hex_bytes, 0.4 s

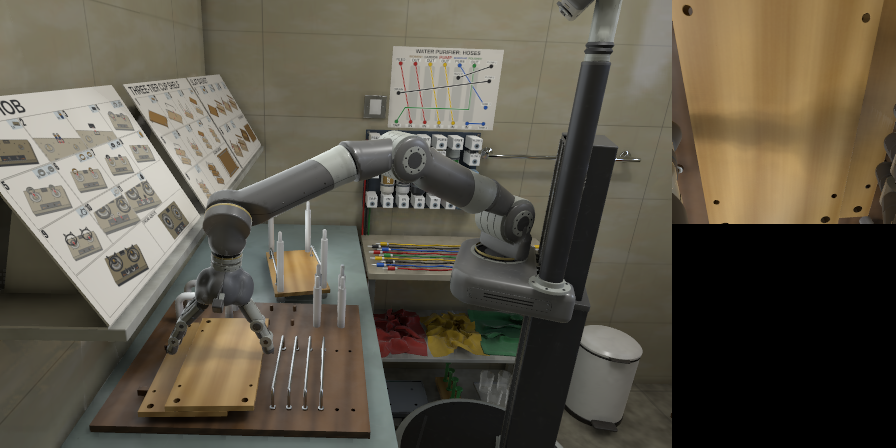R -221 556 812, -9 100 0, -100 -9 -3, 152, tips 0 -96 174, 30 94 176, 0 94 176, -30 95 176. Camera 647, 1 33 94, 100 -3 0

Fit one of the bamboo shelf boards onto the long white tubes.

7E97D49328357FE7D2000800800800800800800800800800800800800
